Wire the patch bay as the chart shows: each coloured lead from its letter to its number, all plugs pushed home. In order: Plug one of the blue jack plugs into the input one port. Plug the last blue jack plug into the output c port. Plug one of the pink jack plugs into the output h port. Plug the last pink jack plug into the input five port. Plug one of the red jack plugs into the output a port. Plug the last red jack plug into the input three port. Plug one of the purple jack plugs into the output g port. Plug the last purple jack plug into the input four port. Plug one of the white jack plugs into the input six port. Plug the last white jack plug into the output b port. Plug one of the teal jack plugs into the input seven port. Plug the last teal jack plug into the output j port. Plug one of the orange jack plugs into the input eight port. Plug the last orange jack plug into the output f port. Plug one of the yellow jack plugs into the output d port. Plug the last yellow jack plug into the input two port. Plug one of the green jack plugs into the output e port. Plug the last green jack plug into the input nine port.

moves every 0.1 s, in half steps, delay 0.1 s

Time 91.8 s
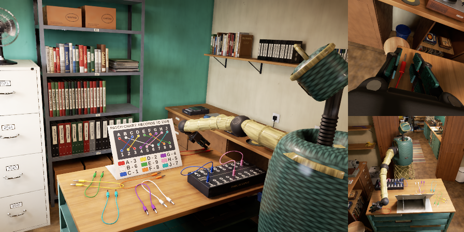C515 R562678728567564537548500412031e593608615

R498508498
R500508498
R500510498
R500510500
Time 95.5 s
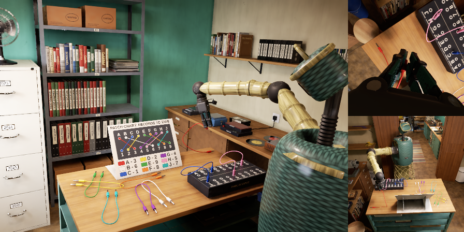C515 R557627679523597491459501409012e646558617

R484502410514546526500e599490491
R484502410516546525500e591490488
R484506410519546523500e579490486
R483506412521546521500e565490484
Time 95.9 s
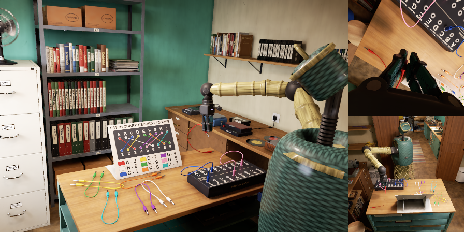C515 R554628660502600500430501428012e666556615

R481506412521544520500e547484483
R479506412524544518500e529474482
R479506414526544514500e507466483
R479504412527544510500e483456481
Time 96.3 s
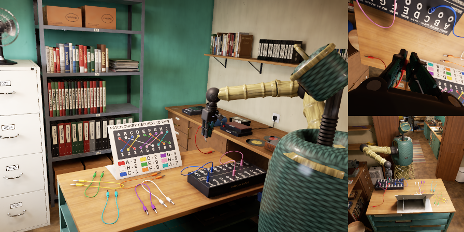C515 R550629641490598520410500456012e672550611

R479506412527544508500e459444477
R477504413527542506500e435436476
R477504411528542502500e409432472
R476504409528542500500e388432464
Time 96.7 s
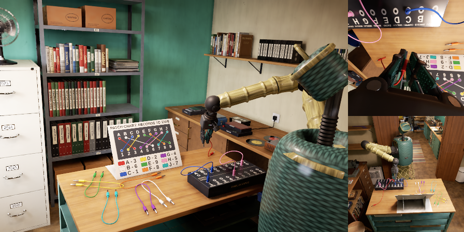C515 R545630621494590542401500487012e659536605

R476508409527540498500e373436460
R477512411525538498500e367446457
R482526422519530497500e378468465
R485540439513520496500e397490476
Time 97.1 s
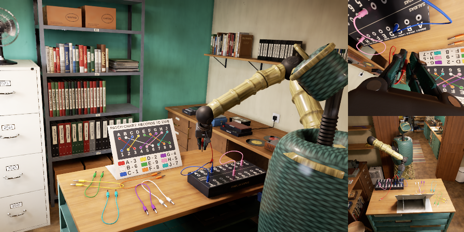C515 R540633601509580559401499516012e632525596

R491546464506512499500e427504489
R497546483502506500500e453514501
R499532494e475514504
R500520498500500500500e489510504
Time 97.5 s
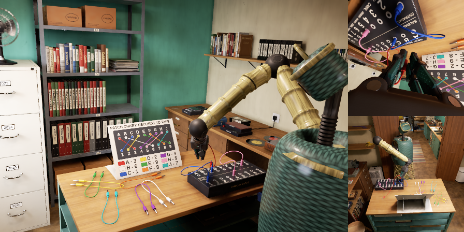C515 R539643594515577561403500524012e620527595

R500508498
hold
hold
hold
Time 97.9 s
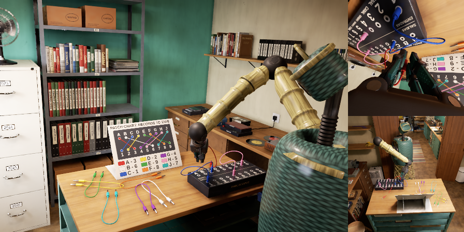C515 R539645594515577561403500524012e619527595

hold
hold
R500500500
hold
hold
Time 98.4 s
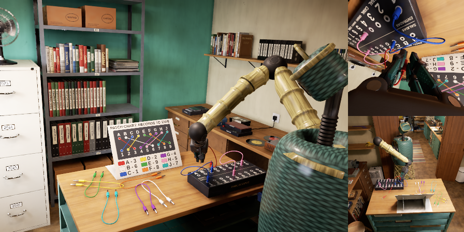C515 R539645594515577561403500524012e619527595

R500500500
hold
hold
hold
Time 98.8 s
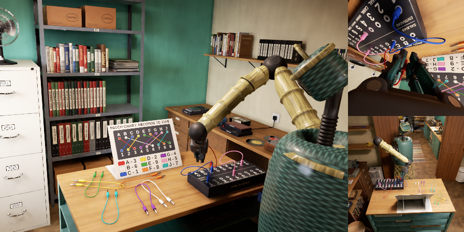C515 R539645594515577561403500524012e619527595

hold
hold
hold
R505504497
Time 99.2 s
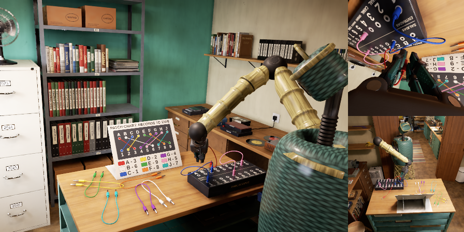C515 R539645594515577561403500524012e619527595

R509510493
R518518491
R524526490
R526534488e496514510
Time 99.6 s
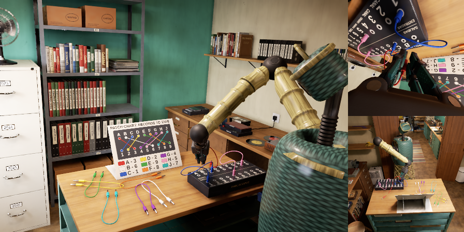C515 R542648593515577562403500524012e619528596

R524538488e490518511
R517540493e486520510
R507540495e480522509
R490532500e473522506
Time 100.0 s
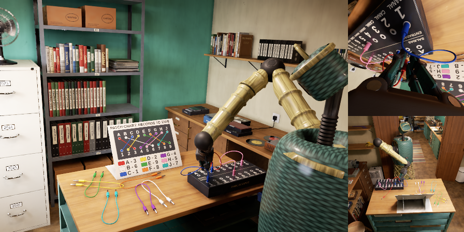C515 R546657591515577562403500524012e616532598

R472520508e469518501
R464512511e470514499
R462504512502500500500e472510496
R470498510e480506497
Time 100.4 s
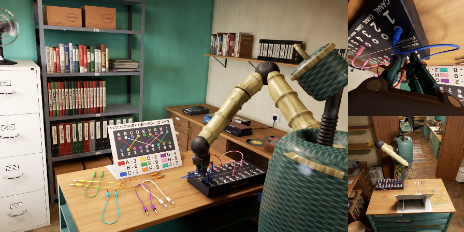C515 R540661593515577561403500524012e610535598

R481498505
hold
R498500500
hold
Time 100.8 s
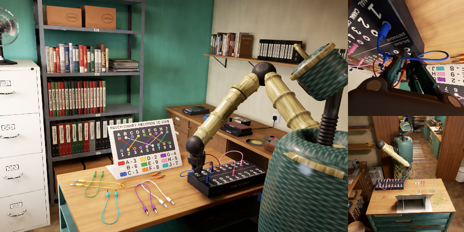C515 R537661594515577562403500524012e608536598

hold
R500500498
R501504496
R503508496
R502510498
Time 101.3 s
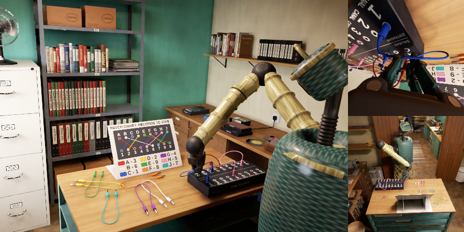C515 R537661593515577562403500524012e608536598

R500510500496498499500
R498508500490498502500
R498506500481500505500
R498504498472500508500
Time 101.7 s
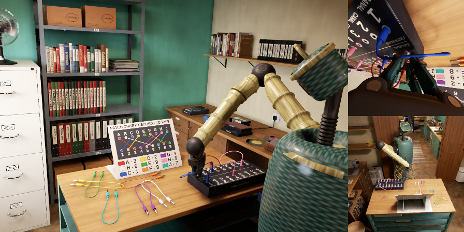C515 R537664593514580558403500523012e611538601

R498504498468500509500e573528538
R498504498466500511500
R498506500466500511500
R498506500464500511500
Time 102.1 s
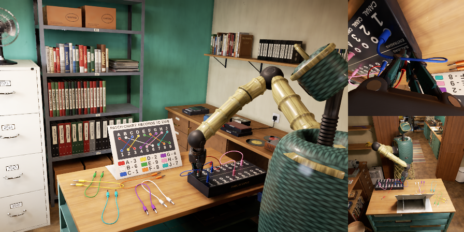C515 R537664594509592538403500524012e626543608

R498506498466498509500
R498510498470498508500e554544529
R498516498479500507500
R496522497
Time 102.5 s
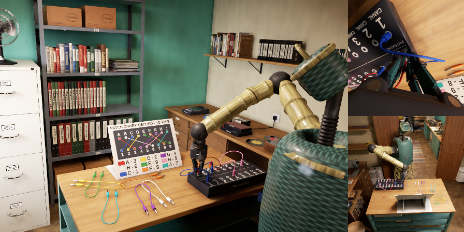C515 R537663594505598519403500524012e637550613

R496526497494498501500
R496530497
R496528497
R496526497
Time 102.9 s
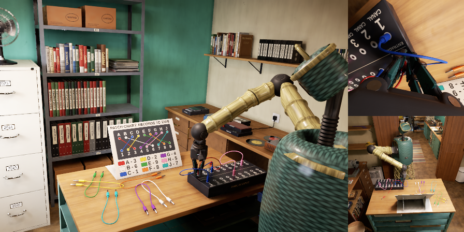C515 R537666594505598517403500524012e636551613

R498496500498500500500
hold
hold
R496494497502498502500
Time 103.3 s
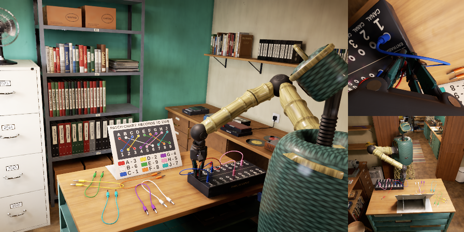C515 R537666594505599515403501525012e636551613

hold
hold
R500500498500500500500
hold
hold
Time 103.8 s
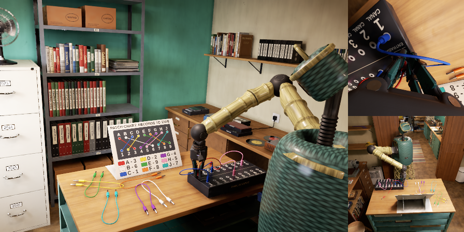C515 R537666594504599516403500524012e636551613

hold
R498500500500500500511
hold
hold
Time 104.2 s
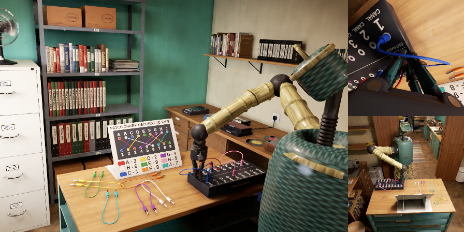C515 R537666594504599516403500524024e636551613

hold
R500494498
R499482494498498500500
R498466490498496502500
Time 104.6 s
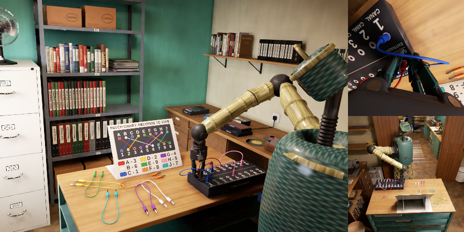C515 R537665594504599516403500524023e637550613

R498444490498494502500e523484494
R503426496496488501500e539484494
R510414512490474500500e563492498
R518416527484460501500e578510504
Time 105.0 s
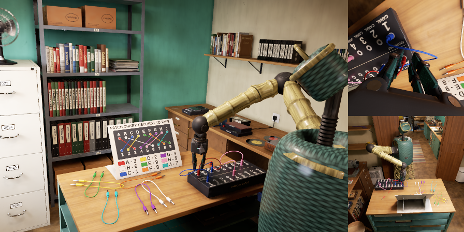C515 R537652593502599513401500516024e646547612

R524434542480448501500e577528510
R526456553478442499507e565540514
R526470557479440495500e544540515
R526478555479440493500e524536514
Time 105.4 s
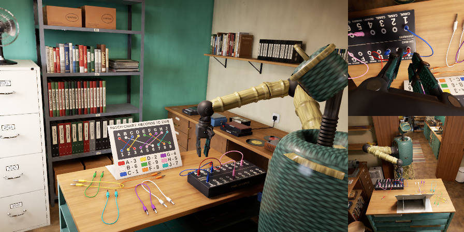C515 R543638603500600499403500476031e661554615

R524484552479440491500e508532513
R522488552481440489500
R520492552484440487500
R518492551484438485500
